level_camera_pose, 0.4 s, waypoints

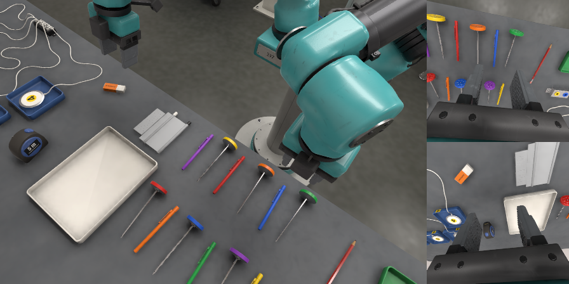R -186 431 498, -9 99 -11, 79 0 -61, 57. L 187 414 220, 11 99 13, 78 -1 -62, 45. Camera 624, 6 85 53, 100 -7 0
R454608374491599489579500439057 L547603305511599513578499438045

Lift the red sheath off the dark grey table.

R461616353479593471582500443057 L523627323531587539580499440045
